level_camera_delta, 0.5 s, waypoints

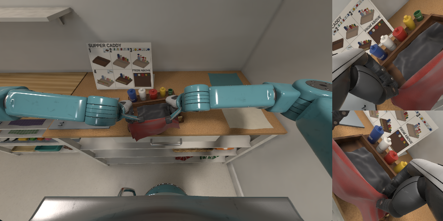R 27 414 300, 0 100 0, -40 0 92, 0, tips 15 33 124, 20 46 124, 4 43 124. L -154 410 271, 0 100 0, 14 0 -99, 0, tips 16 -37 124, 22 -46 124, 6 -44 124. Base. Head 0 52. Camera 1359, 0 79 62, 100 0 0

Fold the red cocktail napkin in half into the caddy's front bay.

R497542546502500501500t502520493i500487494m501497498 L496546549503500501500t501481493i497513494m499504498 B500500500 E499500
